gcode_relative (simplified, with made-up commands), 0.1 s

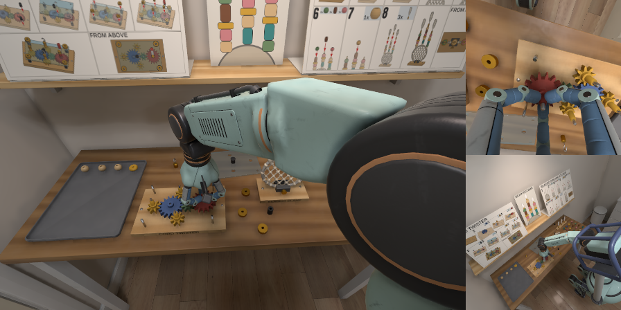R 443 271 57, 0 2 -100, 27 96 2, 7, tips 0 -13 131, 10 5 132, -9 5 132. Base. Head -3 42. Camera 105 206 518, 74 -4 -67, -5 -100 0

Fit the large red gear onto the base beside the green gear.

G91 G1 X0.1 Y0.0 Z-4.0 A0.0 B0.0 C0.0 S0.0
